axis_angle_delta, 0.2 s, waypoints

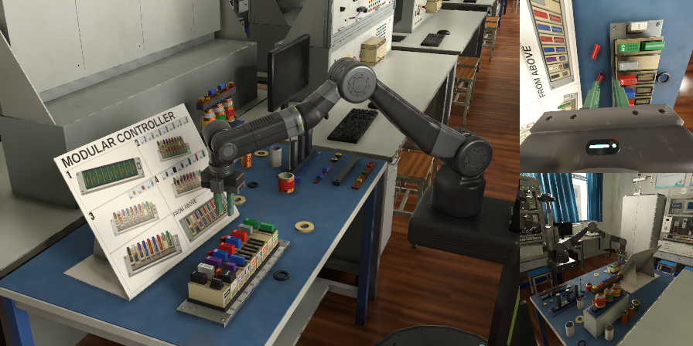R 623 405 142, 0 -6 -100, -100 -5 0, 25. Base. Camera -96 1613 886, 41 -81 -41, -89 -45 -1

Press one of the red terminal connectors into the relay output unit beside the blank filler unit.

position: 2.3 -4.0 -2.2; rotation: -0.16 0.01 -0.99 20.0
base: 0.0 0.0 0.0
